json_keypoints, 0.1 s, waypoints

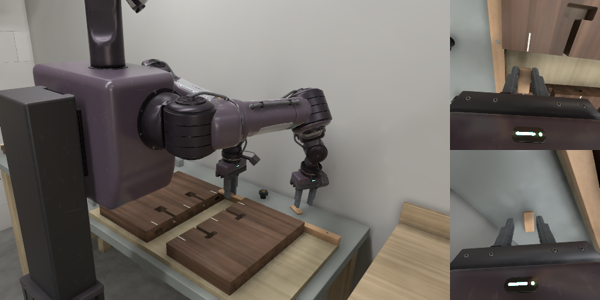R 641 -216 31, 8 12 -99, -86 52 0, 40. L 479 -19 62, 0 0 -100, -100 0 0, 23. Base. Camera -385 -675 630, 73 58 -35, 63 -78 3
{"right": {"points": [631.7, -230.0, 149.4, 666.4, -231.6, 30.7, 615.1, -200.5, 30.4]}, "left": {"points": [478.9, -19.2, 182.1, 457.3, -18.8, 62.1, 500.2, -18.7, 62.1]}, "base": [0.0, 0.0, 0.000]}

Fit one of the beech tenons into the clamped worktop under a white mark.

{"right": {"points": [631.5, -229.9, 149.4, 666.2, -232.1, 30.7, 615.4, -200.2, 30.4]}, "left": {"points": [477.1, -17.0, 164.9, 460.3, -16.5, 44.9, 493.7, -16.4, 44.8]}, "base": [0.1, 0.1, 0.001]}
